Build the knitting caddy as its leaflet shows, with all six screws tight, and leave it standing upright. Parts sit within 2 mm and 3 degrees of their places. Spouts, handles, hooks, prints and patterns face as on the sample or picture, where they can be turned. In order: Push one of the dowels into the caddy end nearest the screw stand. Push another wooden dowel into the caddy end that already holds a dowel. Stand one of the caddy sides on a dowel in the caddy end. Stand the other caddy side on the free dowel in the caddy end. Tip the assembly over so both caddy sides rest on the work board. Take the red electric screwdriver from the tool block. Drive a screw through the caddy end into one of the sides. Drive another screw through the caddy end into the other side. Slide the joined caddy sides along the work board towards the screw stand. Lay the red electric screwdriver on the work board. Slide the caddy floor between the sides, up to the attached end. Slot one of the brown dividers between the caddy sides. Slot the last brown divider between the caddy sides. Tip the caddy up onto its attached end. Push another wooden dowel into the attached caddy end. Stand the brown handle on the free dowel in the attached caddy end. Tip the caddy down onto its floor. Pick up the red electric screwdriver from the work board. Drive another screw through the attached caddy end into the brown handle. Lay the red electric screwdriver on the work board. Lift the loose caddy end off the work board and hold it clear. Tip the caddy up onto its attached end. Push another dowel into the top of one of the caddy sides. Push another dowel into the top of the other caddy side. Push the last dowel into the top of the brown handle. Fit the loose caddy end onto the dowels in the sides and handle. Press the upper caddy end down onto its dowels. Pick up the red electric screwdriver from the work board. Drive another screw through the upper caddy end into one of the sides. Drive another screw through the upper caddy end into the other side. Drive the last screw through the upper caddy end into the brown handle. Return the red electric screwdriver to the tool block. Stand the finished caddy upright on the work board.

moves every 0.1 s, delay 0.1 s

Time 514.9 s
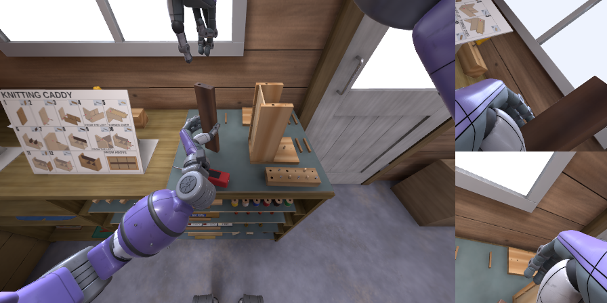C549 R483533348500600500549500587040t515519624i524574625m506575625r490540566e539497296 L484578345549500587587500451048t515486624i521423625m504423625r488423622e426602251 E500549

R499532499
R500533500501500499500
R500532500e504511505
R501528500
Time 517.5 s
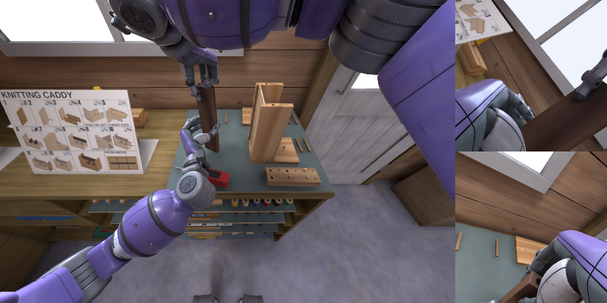C549 R483556348502600501549499587012t515533624i523561625m506561625r490541564e541507300 L484578345549500587587500451048t515486624i521424625m504423625r487423622e426602251 E500549

Rt504534484i497483493r500500497
Ri497482493m499483492r500500497
hold
Rr500500497
hold
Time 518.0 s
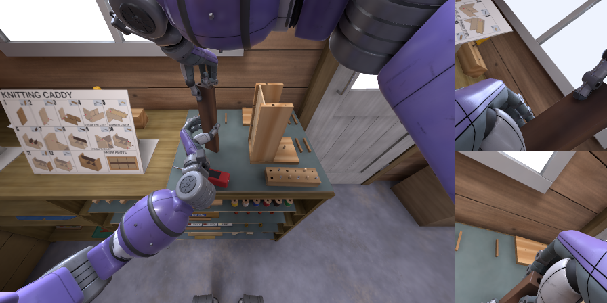C549 R483556348502600501549498587012t515534624i522561625m506561625r490541560e541507300 L484578345549500587587500451048t515486624i521424625m504423625r487423622e426602251 E500549

hold
Rr500501497
hold
hold
Rr500501499
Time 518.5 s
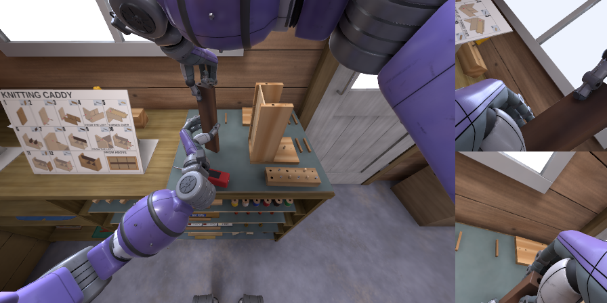C549 R483556348502600501549498587012t515534624i522561625m506561625r490542557e541507300 L484578345549500587587500451048t515486624i521424625m504423625r487423622e426602251 E500549

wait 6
Lt501479497i499512498m500506499r500503500
Lt499500500i500501500m500501500r500501500
Lt500501500i500499500m500499500r500499500
Lt500501500i500498500m500498500r500498500
Lt500501500i500498500m500497500r500497500
Lt500501500i500497500m500497500r500497500
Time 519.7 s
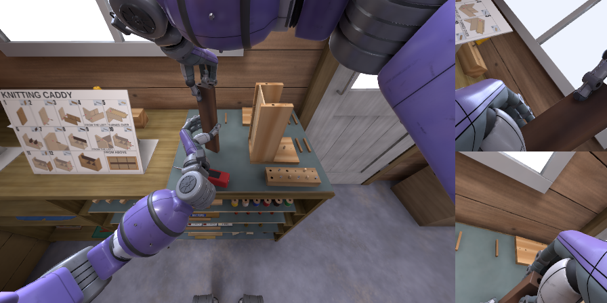C549 R483556348502600501549498587012t515534624i522561625m506561625r490542556e541507300 L484578345549500587587500451053t515489625i521422625m504421625r487422622e426602251 E500549

Lt501506499i500492500m500492500r500492500
Lt500510500i500487500m500488500r501487500
Lt500513500i500484500m500484500r501484500
Lt500515500i500485500m500483500r501484500
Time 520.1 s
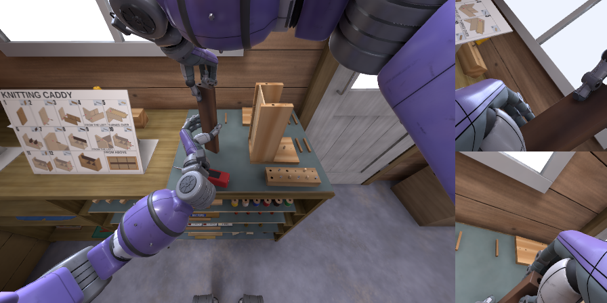C549 R483556348502600501549499587012t515534624i522561625m506561625r490542556e541507300 L484578345549500587587500451070t515497624i521411626m504411626r487411622e426602251 E500549

Lt500514499i500489500m500485500r500487500
Li500493499r500492500
Li500495499r500494499
Lt500501500
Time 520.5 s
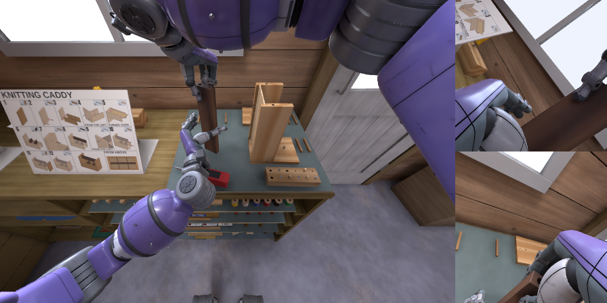C549 R483556348502600501549499587012t515534624i522561625m506561625r490542556e541507300 L484578345549500587587500451096t515512623i521397625m504394626r488396622e426602251 E500549

hold
hold
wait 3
L500500499
L498500496
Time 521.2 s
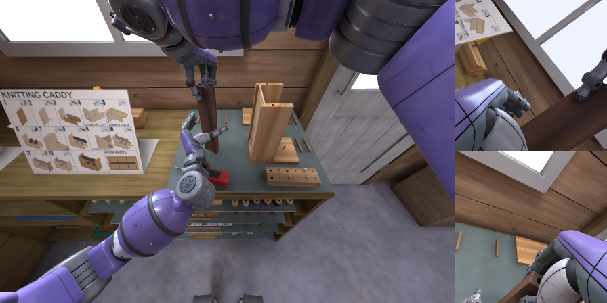C549 R483556348502600501549499587012t515534624i522561625m506561625r490542556e541507300 L484578345549500587587500451096t515512623i521394624m504394626r488393621e426602251 E500549

L495500491
L493500489
L493500488
L495500491
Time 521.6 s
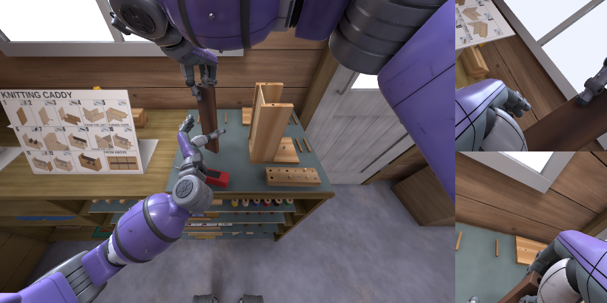C549 R483556348502600501549499587012t515534624i522561625m506561625r490542556e541507300 L482578342549500587587500451096t515512623i521394624m504394626r488393621e423602247 E500549

hold
hold
hold
hold
Rt499514497i498485494m499486492r500501500
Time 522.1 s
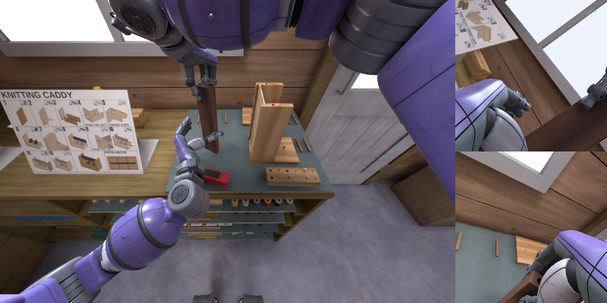C549 R483556348502600501549499587012t515534624i522561625m506561625r490542556e541507300 L481578340549500587587500451096t515512623i521394624m504394626r488393621e422602246 E500549

Rt500519495m499486493
Rt501520495
Rt502524493i499490496m500490495
Rt502523494
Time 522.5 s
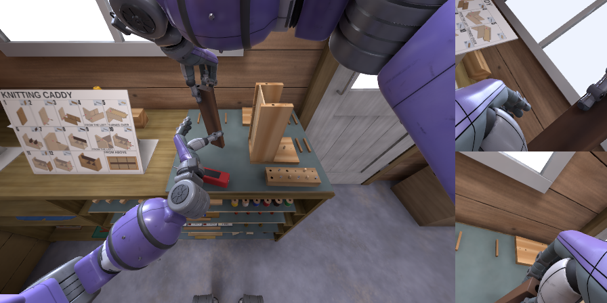C549 R483556348502600501549499587012t513530626i521557624m504558623r490543556e541507300 L481578340549500587587500451096t515512623i521394624m504394626r488393621e422602246 E500549

Ri499489496
Rt501521494m501489494
hold
hold
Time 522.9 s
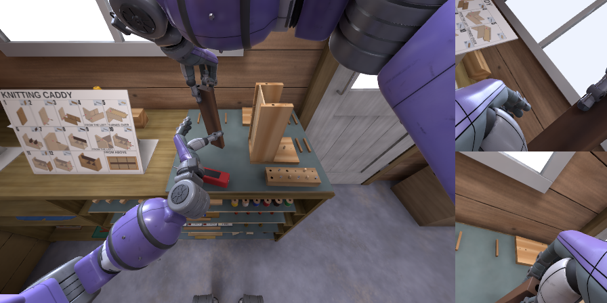C549 R483556348501600501549499587012t513530626i520558624m504558624r490543556e541507300 L481578340549500587587500451096t515512623i521394624m504394626r488393621e422602246 E500549

hold
hold
hold
hold
hold
